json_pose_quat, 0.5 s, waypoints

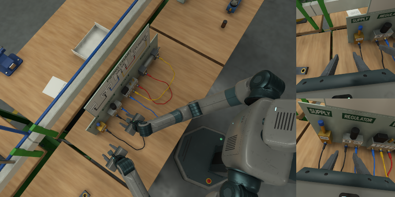R 695 60 126, 65 -13 -75, -20 -98 0, 60. L 702 278 174, 63 -13 -76, -20 -98 -1, 60. Base. Camera 397 246 1467, 15 -27 -95, -93 -37 -4
{"right": {"position": [0.695, 0.060, 0.126], "rotation": [0.035, 0.929, -0.097, 0.355], "gripper": 0.060}, "left": {"position": [0.702, 0.278, 0.174], "rotation": [0.032, 0.934, -0.097, 0.341], "gripper": 0.060}, "base": [0.000, 0.000, 0.000]}

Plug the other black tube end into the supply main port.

{"right": {"position": [0.664, 0.066, 0.162], "rotation": [0.037, 0.930, -0.098, 0.354]}, "left": {"position": [0.672, 0.284, 0.210], "rotation": [0.034, 0.935, -0.097, 0.339]}}
